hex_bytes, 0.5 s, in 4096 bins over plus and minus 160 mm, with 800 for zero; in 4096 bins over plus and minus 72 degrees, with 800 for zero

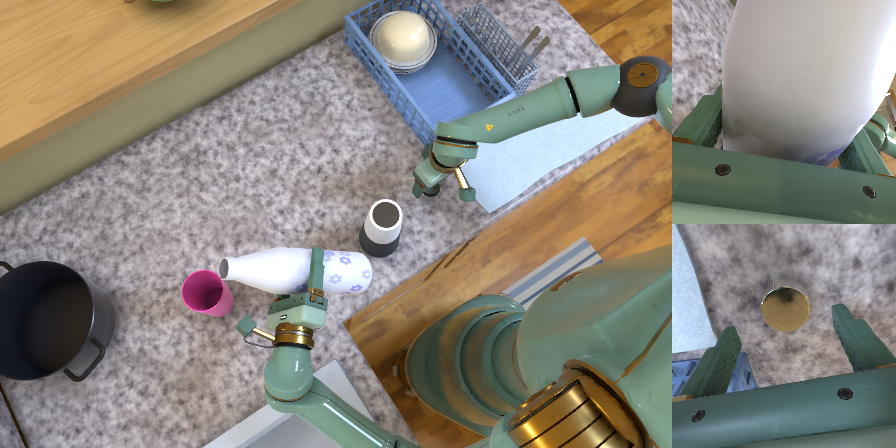R 207 1052 411, -3 100 2, -79 -1 -61, 79. L -61 906 201, 8 15 99, 63 -77 6, 79. Camera 1110, 0 96 29, 100 0 0

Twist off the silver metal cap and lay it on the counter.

7197103267585E47FD4877485978377867F9615603
